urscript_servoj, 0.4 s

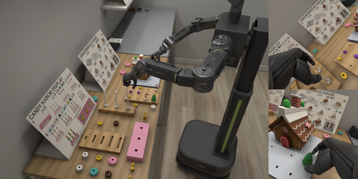R joints 60 39 -87 102 39 -39 75, 520 -24 54, -9 44 -89, 98 21 1, 20, tips 13 17 105, 13 62 106, 5 36 62, -8 34 53, -18 33 47. L joints 78 89 -83 103 82 -49 15, 490 453 192, 0 -5 -100, -100 4 0, 17, tips 13 -18 105, 13 -61 105, 5 -36 62, -8 -34 56, -18 -33 50. Torso joints 737. Base. Camera 37 1373 969, 33 -71 -62, -91 -41 -1
servoj([1.0553, 0.6772, -1.5219, 1.7717, 0.6867, -0.6780, 1.3090]) # right
rq_move(192) # right
set_thumb([0.013, 0.017, 0.105]) # right
set_index([0.013, 0.062, 0.106]) # right
set_middle([0.005, 0.036, 0.062]) # right
set_ring([-0.008, 0.034, 0.053]) # right
set_little([-0.018, 0.033, 0.047]) # right
servoj([1.3699, 1.5611, -1.4543, 1.8012, 1.4352, -0.8469, 0.2655]) # left
rq_move(200) # left
set_thumb([0.013, -0.018, 0.105]) # left
set_index([0.013, -0.061, 0.105]) # left
set_middle([0.005, -0.036, 0.062]) # left
set_ring([-0.008, -0.034, 0.056]) # left
set_little([-0.018, -0.033, 0.050]) # left
set_torso([0.737])
set_base([0.000, 0.000, 0.0000])

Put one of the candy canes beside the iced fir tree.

servoj([1.2331, 0.7309, -1.4983, 2.0241, 0.6777, -1.2611, 1.5234]) # right
rq_move(190) # right
set_ring([-0.008, 0.034, 0.056]) # right
set_little([-0.018, 0.033, 0.049]) # right
servoj([1.2489, 1.6111, -1.5449, 2.0591, 1.3872, -0.5899, 0.5664]) # left
rq_move(201) # left
set_index([0.013, -0.060, 0.105]) # left
set_base([0.000, 0.000, -0.0002])
